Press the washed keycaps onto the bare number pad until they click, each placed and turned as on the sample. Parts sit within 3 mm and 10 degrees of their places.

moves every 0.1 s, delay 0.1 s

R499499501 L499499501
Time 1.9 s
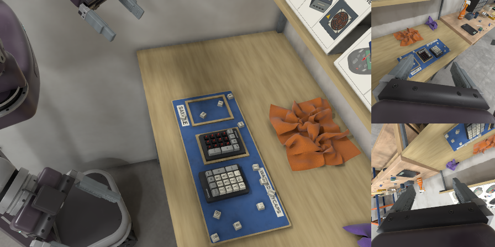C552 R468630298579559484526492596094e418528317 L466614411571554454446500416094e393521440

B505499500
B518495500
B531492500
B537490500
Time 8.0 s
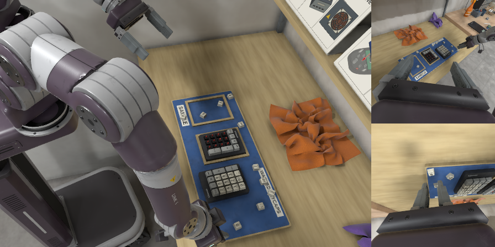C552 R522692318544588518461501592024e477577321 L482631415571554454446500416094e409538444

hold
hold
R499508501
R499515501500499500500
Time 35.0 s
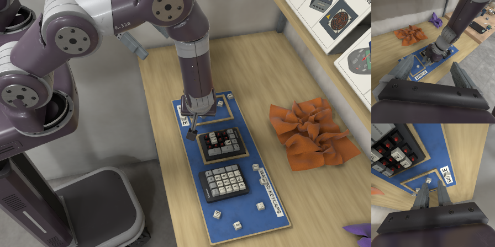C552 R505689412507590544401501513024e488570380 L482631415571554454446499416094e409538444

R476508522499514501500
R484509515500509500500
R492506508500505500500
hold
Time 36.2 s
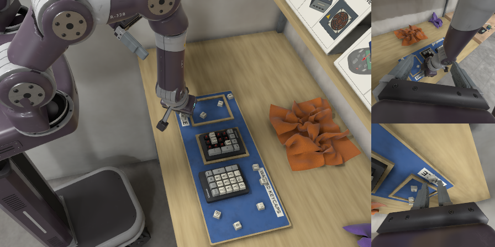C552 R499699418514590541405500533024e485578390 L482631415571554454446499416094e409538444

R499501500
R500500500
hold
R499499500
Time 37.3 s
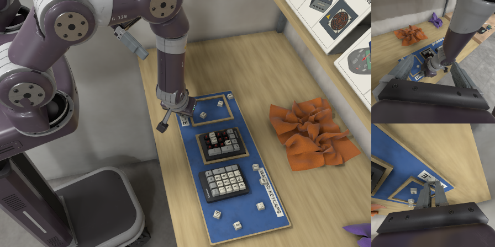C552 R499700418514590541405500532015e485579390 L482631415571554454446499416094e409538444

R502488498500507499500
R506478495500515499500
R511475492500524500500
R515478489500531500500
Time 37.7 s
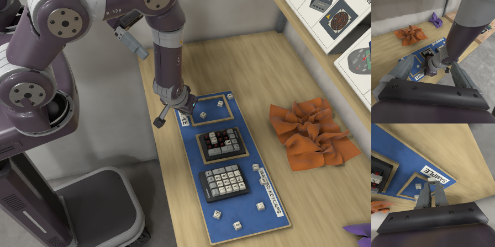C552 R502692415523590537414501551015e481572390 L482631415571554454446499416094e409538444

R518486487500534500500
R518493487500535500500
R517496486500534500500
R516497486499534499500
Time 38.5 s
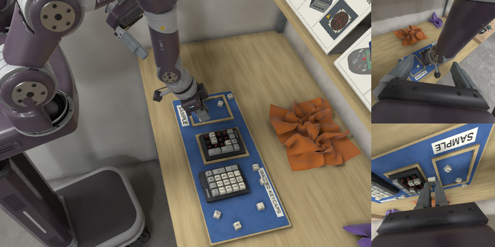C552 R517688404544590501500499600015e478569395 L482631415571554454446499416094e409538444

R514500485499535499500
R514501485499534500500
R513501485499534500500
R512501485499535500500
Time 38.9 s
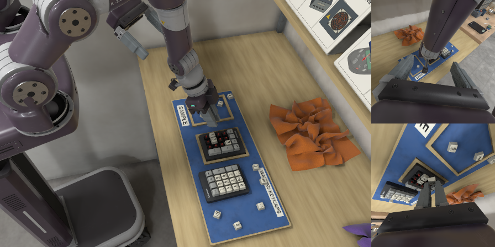C552 R523688398538590479549499587015e482571398 L482631415571554454446499416094e409538444

R511502485500535499500
R510502486500534499500
R510502487500534500500
R509503488500533500500
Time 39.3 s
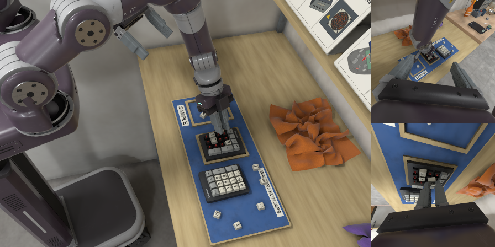C552 R529689391520590462589499546015e487577398 L482631415571554454446500416094e409538444

R507504491500527500500
R505504494500518500500
R502503497500509500500
hold
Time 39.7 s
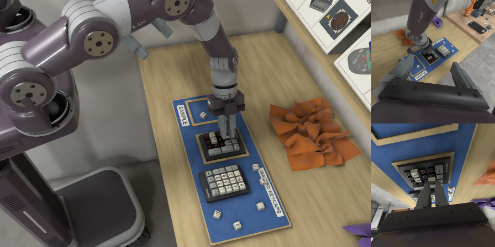C552 R532691389511590458597500524015e491582396 L482631415571554454446499416094e409538444

hold
hold
R499502500500501499500
R499505500
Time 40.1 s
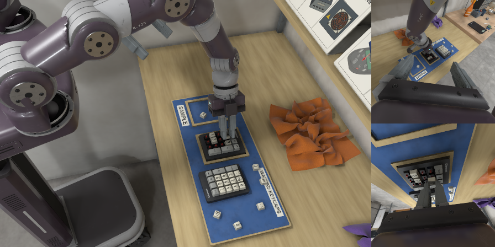C552 R532692389511590458597499523015e491583396 L482631415571554454446499416094e409538444

R499506500
R499504501
hold
hold
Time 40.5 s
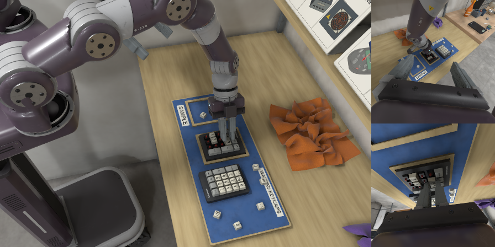C552 R532694389511590458597499523015e491585396 L482631415571554454446499416094e409538444

hold
R499499499500500500515
R499499500500500500506
hold
R499499500
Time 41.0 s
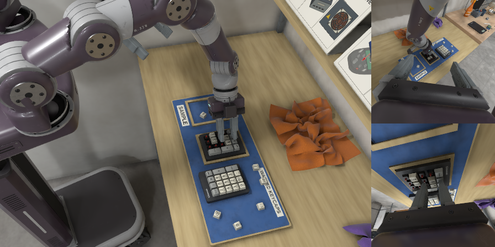C552 R532694389511590458597499523021e491585396 L482631415571554454446499416094e409538444

R499498499
R499495498
R499494498500500500479
hold
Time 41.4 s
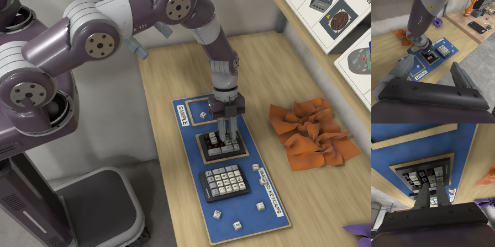C552 R532693389511590458597499523000e491584396 L482631415571554454446499416094e409538444

hold
hold
R499502500
R498507500
R498508500
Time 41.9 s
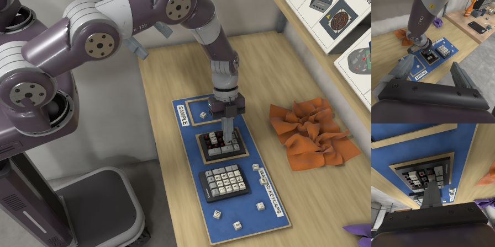C552 R532694389511590458597499523000e491585396 L482631415571554454446499416094e409538444

R498505500
hold
hold
R500494498
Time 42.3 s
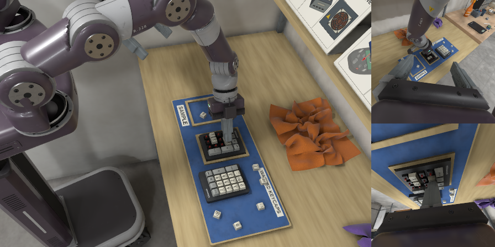C552 R532694389511590458597499523000e491585396 L482631415571554454446499416094e410538444

R503484495500501500524
R514482484499503500500
R524488471498504500500
R533496461498503500500
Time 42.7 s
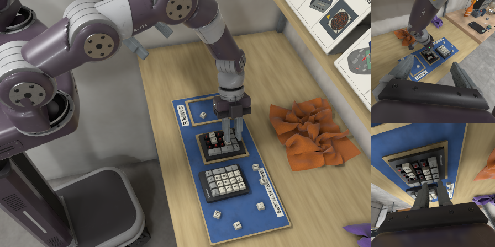C552 R540688380509589456598499519024e493583391 L482631415571554454446499416094e409538444

R537501458498503499500
R531506465498503499500
R521509475498502499500
R509506488
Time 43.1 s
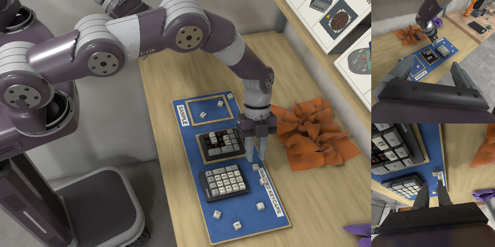C552 R551691367507588454599500515024e499593381 L483631415571554454446499416094e409538444

R502501497
hold
hold
hold
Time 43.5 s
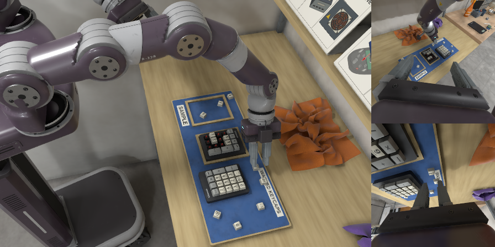C552 R552692366508588453599499516024e499594381 L482631415571554454446499416094e409538444

hold
R499508501
R499517501
R499516500
R499510500
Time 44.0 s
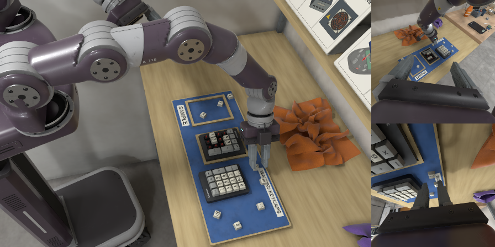C552 R552697367508588453599500516024e500599381 L482631415571554454446499416094e409538444

R499505500
R498502500
hold
R499499501
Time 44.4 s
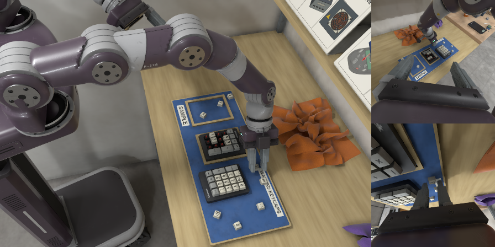C552 R552699366508588453599499516024e500600381 L482631415571554454446499416094e409538444

hold
R499499500500500500488
hold
hold
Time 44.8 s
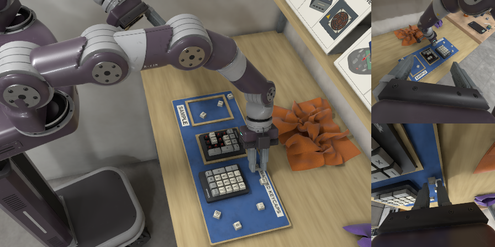C552 R552699366508588453599499516015e500601381 L482631415571554454446499416094e409538444

hold
R498498501500500500496
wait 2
R499499500
hold
R499493501500496499500
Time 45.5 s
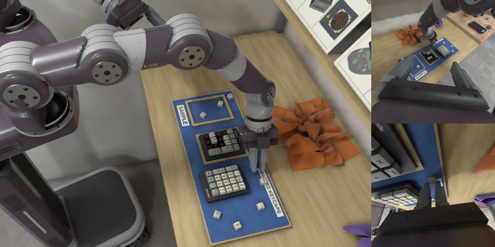C552 R552699367508588453599500516015e500601381 L482631415571554454446499416094e409538444

R498483503500489499500
R497476506499480500500
R495476509499471500500
R494482511500466500500
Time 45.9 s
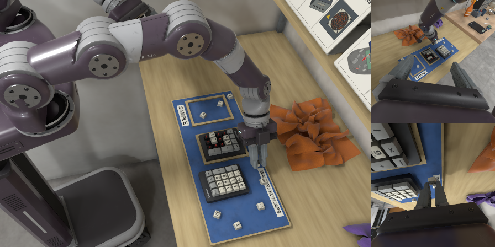C552 R552691369522587457590499543015e497587382 L482631415571554454446499416094e409538444

R494490513500465500500
R494495513500465500500
R494497513500464500500
R493498514500464500500
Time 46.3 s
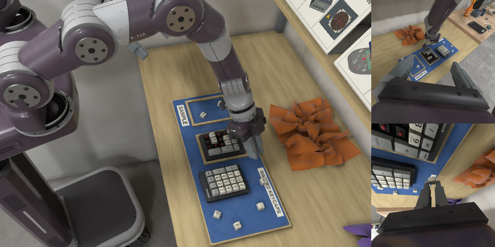C552 R550689374540587471561499580015e493578381 L482631415571554454446499416094e409538444

R492498514500465500500e494491490
R491497515500465500500e494493488 Le502500500
R491498515500464500500e491497485 Le503500500
R492498514500465500500e489501484 Le503500500
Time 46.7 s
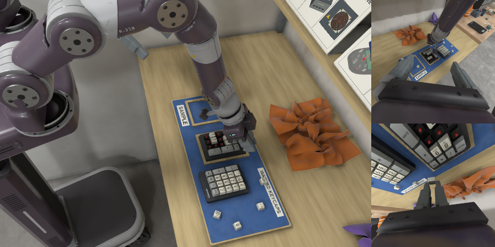C552 R546688380549587498505500600015e490575376 L482631415571554454446499416094e410538444

R492498513500468500500e495499485
R492498513500469500500e502499487
R491500514501467500500
R490500515501465500500
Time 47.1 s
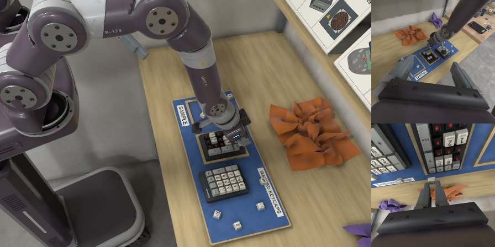C552 R543688385546587517464501593015e490574370 L482631415571554454446499416094e411537444

R489500515501464500500
R489500514501463500500
R488500514501464500500e508503493 Le493504501
R487501514501464500500
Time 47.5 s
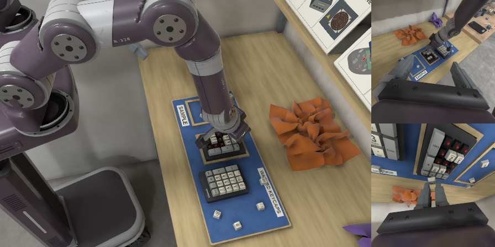C552 R538688390530588538421501562015e494575366 L482631415571554454446499416094e410538444

R487501513501463500500
R488500512500464500500
R487501511500464500500
R487502510500466500500
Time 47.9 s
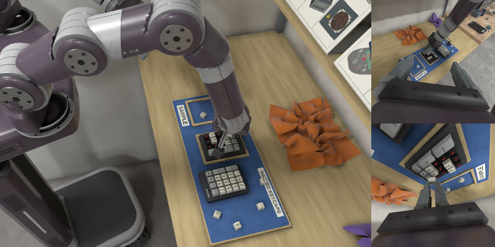C552 R532689396504588548400501506015e497579366 L482631415571554454446500416094e409538444

R490503507500473500500
R493504505500482500500
R496502503500491500500
hold
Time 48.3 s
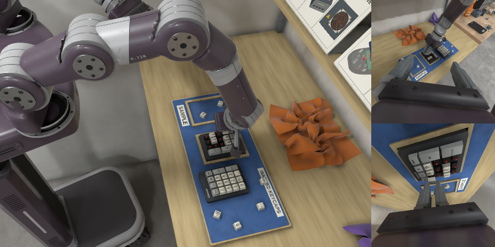C552 R530691398489588547403501477015e498583367 L482631415571554454446499416094e409538444

hold
Le508497500
R499502500
R500505500500499499500
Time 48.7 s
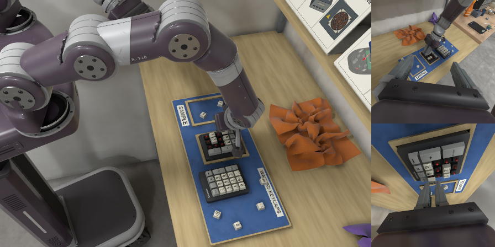C552 R530691398489588547403501476015e499583367 L482631415571554454446500416094e411537444

R499506501
R499503501
hold
hold
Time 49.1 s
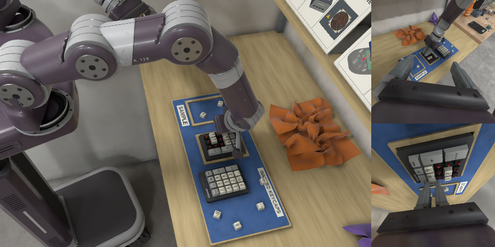C552 R530694399489588547403501475015e499585368 L482631415571554454446499416094e411537444

hold
R499499500500500500514
R499499500500500500506
hold
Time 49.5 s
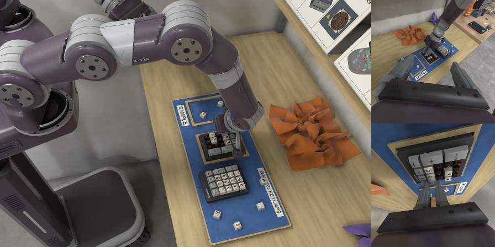C552 R530694398489588547403501475021e499585367 L482631415571554454446499416094e411537444

hold
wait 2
R499497501
R498494502
R498494502500500500479
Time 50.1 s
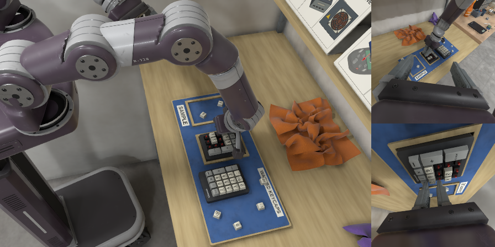C552 R530693399489588547403501476021e499584368 L482631415571554454446499416094e411537444

hold
hold
hold
R499502500
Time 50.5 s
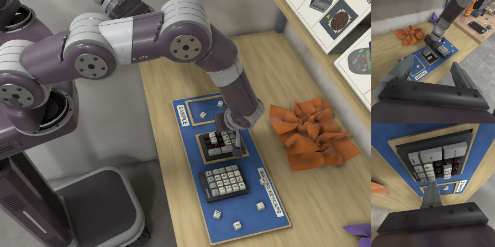C552 R530692399489588547403501476000e499584368 L482631415571554454446499416094e411537444

R499507501
R498508501
R498505500
hold
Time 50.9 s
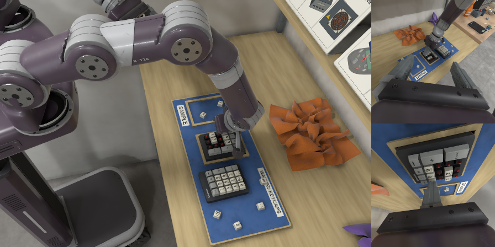C552 R530694399489588547403501475000e499585368 L482631415571554454446500416094e411537444

hold
hold
R499494503
R500485507500499500524
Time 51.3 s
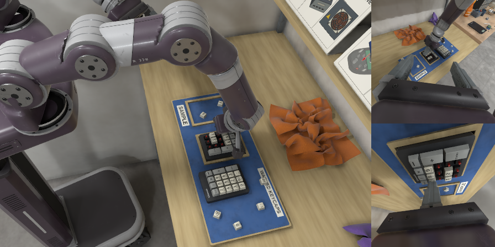C552 R530693399489588547403501476000e499585368 L482631415571554454446499416094e411537444

R503482522500496500500
R505487538499494500500
R508493550499494500500
R511496557499495499500
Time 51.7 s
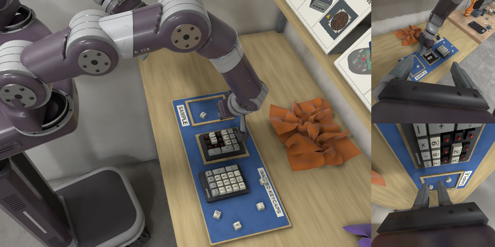C552 R532688414486588545405501469024e498584378 L482631415571554454446500416094e411537444

R511500559499495499500
R511504556500495499500
R508509546500495499500
R505511532
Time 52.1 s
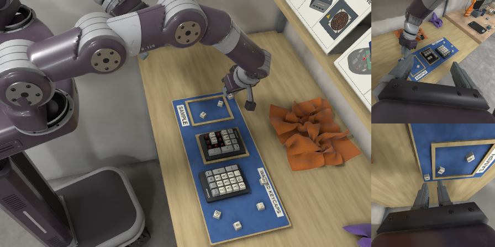C552 R537690439482589542408500460024e496597391 L482631415571554454446499416094e411537444

R502507516501499500500
R500502505
hold
hold
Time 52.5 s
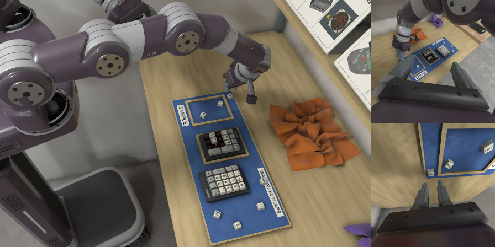C552 R537692442482588543408500460024e496602393 L482631415571554454446500416094e411537444

R500508500
R500516501501500499500
R499516501
R499510500
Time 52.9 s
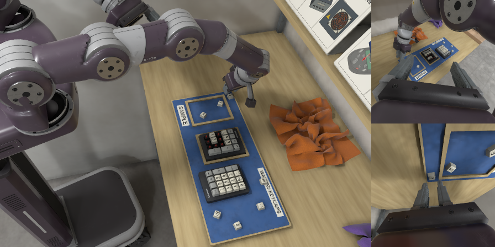C552 R538698442482588544408501460024e496607393 L482631415571554454446499416094e411537444

R498505500
R498502500
hold
hold
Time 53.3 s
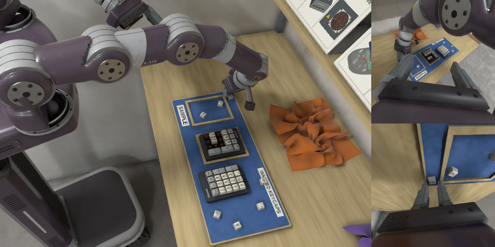C552 R537699442482588544408502460024e496609393 L482631415571554454446499416094e411537444

R499499500500500500488
hold
hold
hold
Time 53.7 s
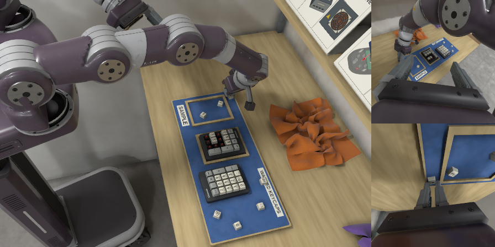C552 R538699442482588544408501460015e496609393 L482631415571554454446499416094e411537444

hold
R499499500500500500496
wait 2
R499488498500508500500
R499478495500517500500
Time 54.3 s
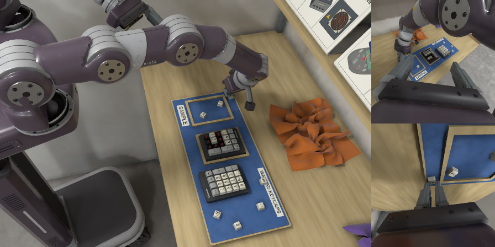C552 R538697442484588545407501465015e496605393 L482631415571554454446499416094e411537444

R497474490500526500500
R496477486500533500500
R497484483500536501500
R497492483500536501500
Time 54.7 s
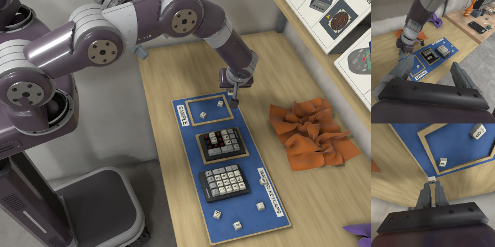C552 R537688436506588548401501510015e494585391 L482631415571554454446499416094e411537444

R498496483500536500500
R498497482500536500500
R497497481500537500500
R496497481500535500500
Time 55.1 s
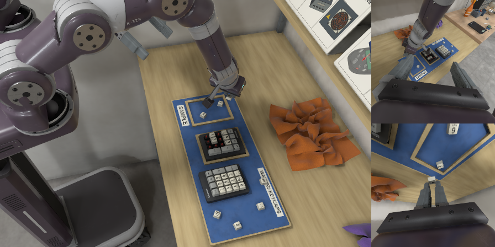C552 R537687427532587536425500566015e489577391 L482631415571554454446499416094e411537444

R496498485499527500500e486497503
R497499490499519500500e488500502 Le501500500
R499499493500515500500e486505500 Le502500500
R500499493500514500500
